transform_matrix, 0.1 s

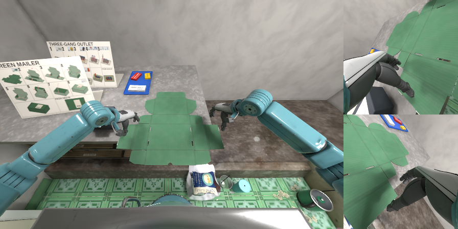R 475 -231 924, -10 -2 -99, 94 32 -10, 80, tips 15 0 126, 21 96 125, 4 96 125. L 457 211 901, -3 10 -99, -90 42 7, 82, tips 15 -1 126, 21 -104 125, 4 -92 125. Base. Head 0 50. Camera 133 0 1392, 64 0 -77, 0 -100 0
right matrix: -0.323 0.941 -0.101 0.475 0.946 0.322 -0.022 -0.231 0.012 -0.102 -0.995 0.924; gripper: 0.080; thumb: 0.015 0.000 0.126; index: 0.021 0.096 0.125; middle: 0.004 0.096 0.125
left matrix: -0.429 -0.903 -0.028 0.457 -0.900 0.424 0.103 0.211 -0.081 0.069 -0.994 0.901; gripper: 0.082; thumb: 0.015 -0.001 0.126; index: 0.021 -0.104 0.125; middle: 0.004 -0.092 0.125
base: 0.000 0.000 0.000
head: 0.000 0.879

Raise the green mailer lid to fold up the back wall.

right matrix: -0.126 0.974 -0.189 0.496 0.971 0.160 0.178 -0.227 0.204 -0.161 -0.966 0.933; gripper: 0.081; thumb: 0.015 -0.003 0.124; index: 0.021 0.093 0.125; middle: 0.004 0.093 0.125
left matrix: -0.436 -0.900 -0.018 0.445 -0.898 0.433 0.077 0.160 -0.061 0.050 -0.997 0.903; gripper: 0.079; thumb: 0.015 -0.003 0.125; middle: 0.004 -0.088 0.125
